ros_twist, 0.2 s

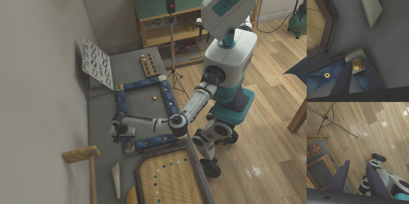R 331 -308 177, 0 0 -100, -98 -19 -1, 44. L 342 650 67, 0 -1 -100, 87 49 0, 31. Base. Camera -253 1059 1242, 42 -49 -76, -83 -55 -10

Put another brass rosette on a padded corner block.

right_twist: {linear: {x: 0.000, y: 0.000, z: 0.000}, angular: {x: 0.00, y: 0.00, z: 0.00}}
right_gripper: {position: 0.044}
left_twist: {linear: {x: 0.000, y: 0.000, z: 0.000}, angular: {x: 0.03, y: -0.02, z: -1.97}}
left_gripper: {position: 0.021}
cmd_vel: {linear: {x: 0.000, y: 0.000}, angular: {z: 0.00}}
